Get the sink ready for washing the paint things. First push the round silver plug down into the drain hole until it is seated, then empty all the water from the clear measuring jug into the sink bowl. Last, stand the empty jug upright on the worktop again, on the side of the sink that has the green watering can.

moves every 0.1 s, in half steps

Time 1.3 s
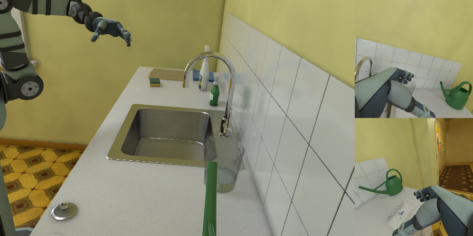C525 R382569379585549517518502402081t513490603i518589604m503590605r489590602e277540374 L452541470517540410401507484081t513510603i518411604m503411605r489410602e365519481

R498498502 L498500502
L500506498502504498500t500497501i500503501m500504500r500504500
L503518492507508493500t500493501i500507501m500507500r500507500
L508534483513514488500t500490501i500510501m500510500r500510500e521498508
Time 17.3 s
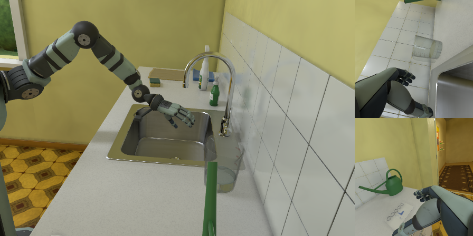C525 R382569380585549517518502402081t513490603i518589604m503590605r489590602e277540374 L513619492565576508439545566072t512503604i518419605m503418605r490418602e424543499

L527410437516524480500
L535416432517524486500
L542424425519526492500
L549440420518528500500
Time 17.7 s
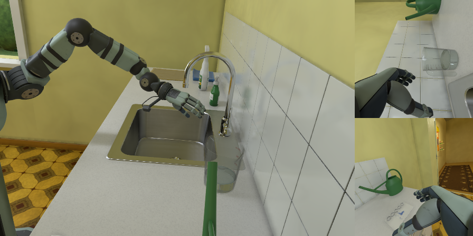C525 R382569380585549517518502402081t513490603i518589604m503590605r489590602e277540374 L522603477572569504457540581072t512503604i518419605m503418605r490418602e421541492

L555458415517528510500
L554476423516524516500
L549490432514520521500e547572509
L536496448512516517500e546574519
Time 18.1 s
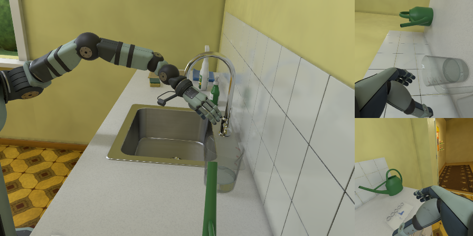C525 R382569379585549517518503402081t513490603i518589604m503590605r489590602e277540374 L533599461563578501467525591072t512503604i518419605m503418605r490418602e429551491

L524496467508510513500e540574520
L512496483505506507500e527554511
Le513528505
hold
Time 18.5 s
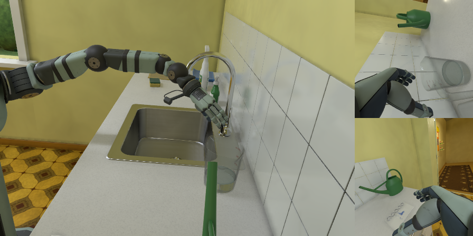C525 R382569380585549517518502402081t513490603i518589604m503590605r489590602e276540374 L536600458559580502470520593072t512503604i518419605m503418605r490418602e434561493

hold
hold
hold
hold
hold
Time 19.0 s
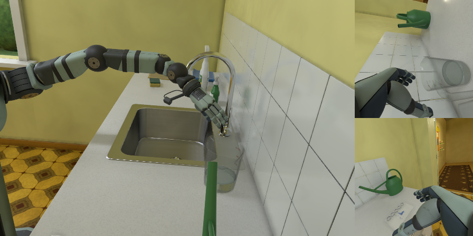C525 R382569380585549517518502402081t513490603i518589604m503590605r489590602e277540374 L536599458560580502470521593072t512503604i518419605m503418605r490418602e434561493

L494498501
hold
hold
hold
L494510501500498500500
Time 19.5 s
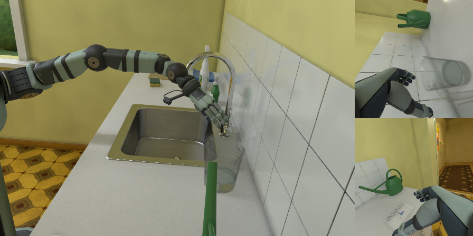C525 R382569380585549517518502402081t513490603i518589604m503590605r489590602e277540374 L535599458560580502470521593072t512503604i518419605m503418605r490418602e434561493

L490526503
L488542503500496500500
L488552501
L492556501
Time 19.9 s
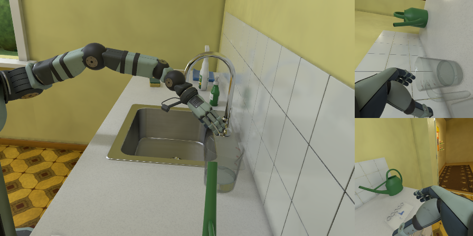C525 R382569380585549517518502402081t513490603i518589604m503590605r489590602e277540374 L534608459559580503468521592072t512503604i518419605m503418605r490418602e433560491

L494554501
L496542500
L496530500
L496514500
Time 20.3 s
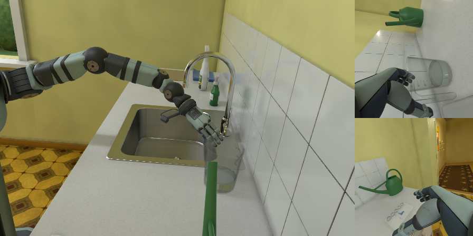C525 R382569380585549517518502402081t513490603i518589604m503590605r489590602e277540374 L534617459560580503468521592072t512503604i517418605m503418605r490418602e434563490

hold
hold
hold
Lt500498500i501502501m500502500r500501500
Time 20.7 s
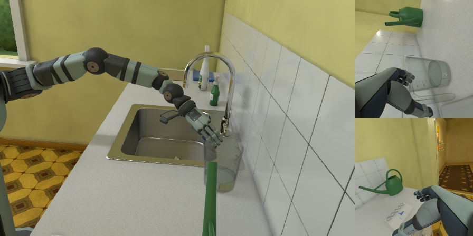C525 R382569380585549517518502402081t513490603i518589604m503590605r489590602e277540374 L534617459560580502468521592072t512503604i517418605m503418605r490418602e434563490

Lt500495500m500505500r500504500
Lt500495500i500502500
Lt500495500i500501500m500505500r500504500
Lt500495500m500505500r500504500
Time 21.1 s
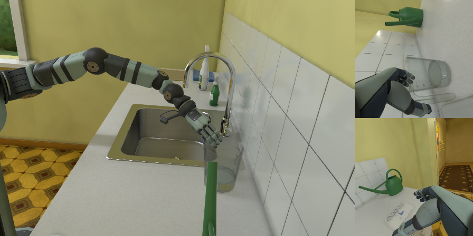C525 R382569380585549517518502402081t513490603i518589604m503590605r489590602e277540374 L534617459560580502468521592064t513497605i517418605m503423605r490422602e434563490

Lt500495500m500505500r500504500
Lt500495500m500505500r500504500
Lt500496500m500505500r500504500
Lt500496500m500505500r500504500
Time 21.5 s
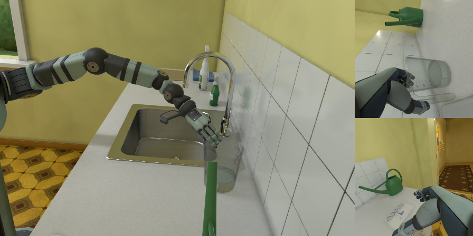C525 R382569380585549517518502402081t513490603i518589604m503590605r489590602e277540374 L534617459560580502468521592056t513492605i517418605m503430605r490427602e434563490

Lt500496500m500505500r500505500
Lt500496500m500505500r500505500
Lt500499500i501502501m500501500r500500499
Lt501487498i501510501m500503499r500502500
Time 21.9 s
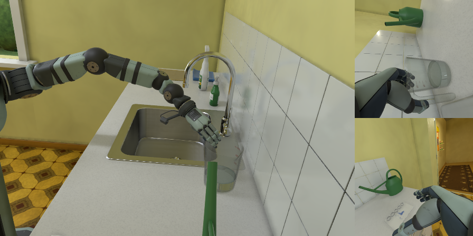C525 R382569379585549517518502402081t513490603i518589604m503590605r489590602e277540374 L534617459560580502468521592052t513490605i517418605m503433606r490430602e434563490

Lt502473494i500518501m500507498r500503500
Lt503465489i500521500m500510497r500505500
Li500515500m500511497r500506499
Lt504463488i501513499m500514497
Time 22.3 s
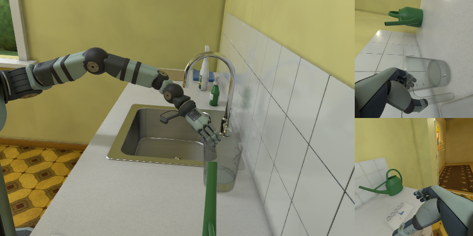C525 R382569380585549517518502402081t513490603i518589604m503590605r489590602e277540374 L534617459559580503468521592041t513486604i516431606m503434605r490430602e434563490

Lt503464487i501511499m501517496r500507499
Lt504464487m501518496r500508499
L498498500
L498486500
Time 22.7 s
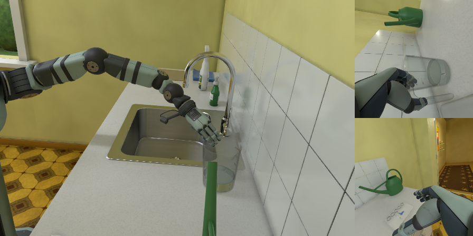C525 R382569380585549517518502402081t513490603i518589604m503590605r489590602e277540374 L534617459559580503468521592039t513485604i517433605m504434606r490430602e434563490

L494470505500498498500
L484448516
L465440532500496498500t502479491i500515496m500513497r500505500
L446452554500492498500t500491497i500513496m500513496r500504500
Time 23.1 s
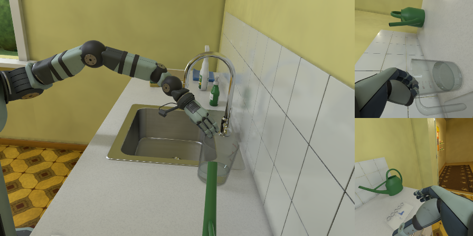C525 R383569379585550517518503402081t513490603i518589604m503590605r489590602e276540374 L532612461559580504467520592000t516456595i517441604m504445604r490437601e431555491

L430474572500490500500t499493499i500511497m500514496
L421486583500490500500t500490496i500510497m500515494r500504500
L421490583500490500500t500488494i500510497m500515494
L421494583500490500500t500486492i500510497m501516493r500503500
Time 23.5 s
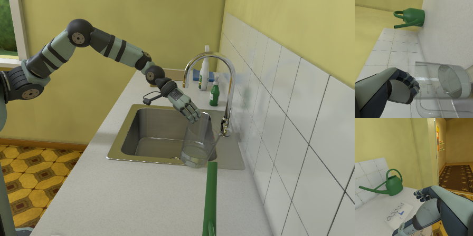C525 R382569380585549517518502402081t513490603i518589604m503590605r489590602e276540374 L516607478559580508460521589000t516456598i517446604m503448606r490442601e420540494

L419494584500490500500r500503500
L419494584502490502500
L419494584504490502500r500503500e464470502
L421492581504490502500e472478487
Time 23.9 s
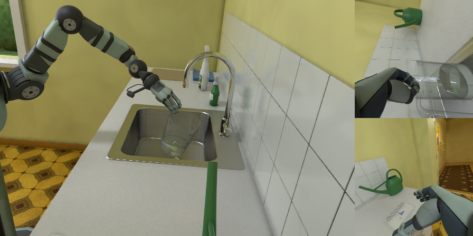C525 R382569380585549517518502402081t513490603i518589604m503590605r489590602e277540374 L500607495558581513453519586000t517456598i518446604m506447607r490445601e411531498

L421490581504490504500m498517491r500503499e480486482
L421492581505490506500e484492484
L421492581507490505500e487492489
L421490581507490505500e484488502
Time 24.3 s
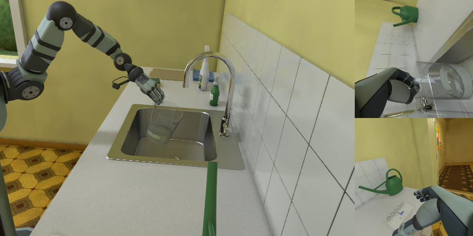C525 R382569379585550517518503402081t513490603i518589604m503590605r489590602e277540374 L484605512554581520447515583000t516456598i517446604m505448607r490448601e407529495

L421490581509488505500e490492501
L421490581509488505500e489494507
L424490577509490505500e484490516
L431490568507492505500
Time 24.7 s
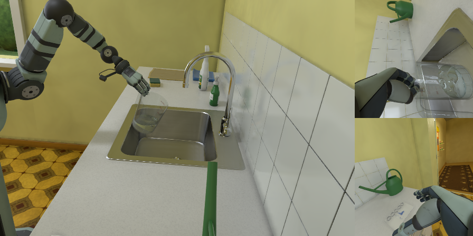C525 R382569380585550517518502402081t513490603i518589604m503590605r489590602e277540374 L468604529550582529440508579000t516456598i517446604m505448607r490448600e404527497

L442490557507492505500
L458492541504494504500i500509497m500517490r500501500
L473494525
L485496512
